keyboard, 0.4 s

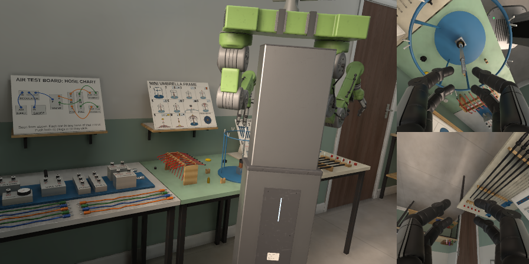R 862 200 1662, 31 88 35, -84 9 53, 39, tips 18 -28 147, 18 27 146, -18 27 146, -18 -27 146. L 271 318 1753, -10 99 -4, -8 -5 -100, 30, tips 18 23 147, 18 -23 147, -18 -23 146, -18 23 147. Base. Camera 639, 2 22 98, 100 -7 0

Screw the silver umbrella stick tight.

L> d12 f14 s4 i2 q8 l4 x1
